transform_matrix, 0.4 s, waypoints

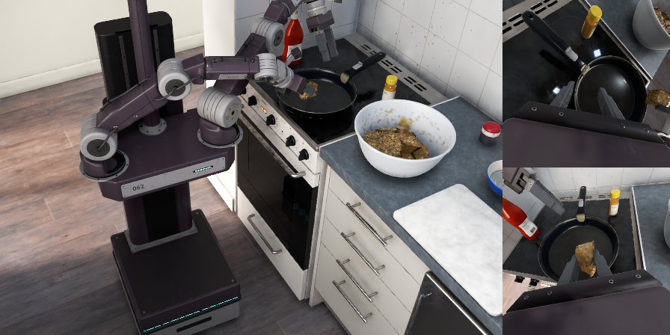R 101 468 119, -30 71 -64, 91 41 2, 32. L -49 644 117, 50 13 -86, 55 -81 21, 54. Camera 1412 -327 1143, -68 31 -67, 41 91 1
right matrix: -0.277 0.913 -0.298 0.101 0.579 0.407 0.707 0.468 0.767 0.023 -0.642 0.119; gripper: 0.032
left matrix: 0.665 0.552 0.503 -0.049 0.576 -0.808 0.125 0.644 0.475 0.206 -0.855 0.117; gripper: 0.054

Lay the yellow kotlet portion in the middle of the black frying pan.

right matrix: -0.213 0.943 -0.256 0.089 0.590 0.333 0.736 0.496 0.779 0.006 -0.627 0.113
left matrix: 0.651 0.598 0.468 -0.080 0.608 -0.779 0.150 0.648 0.454 0.187 -0.871 0.094
